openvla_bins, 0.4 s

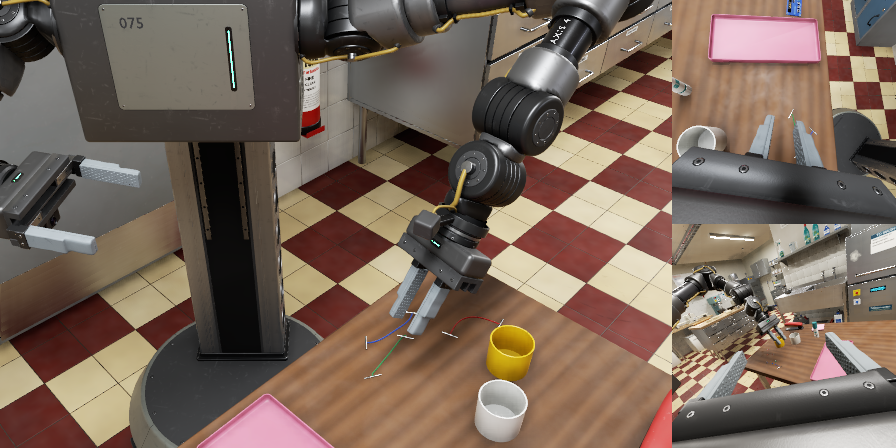R -262 -17 763, 98 17 -10, -19 65 -73, 110. L 94 120 856, -43 87 24, -55 -47 70, 28. Camera 719, 0 -80 -60

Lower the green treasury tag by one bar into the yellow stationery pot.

128 128 128 128 128 128 255 114 151 144 140 164 144 64
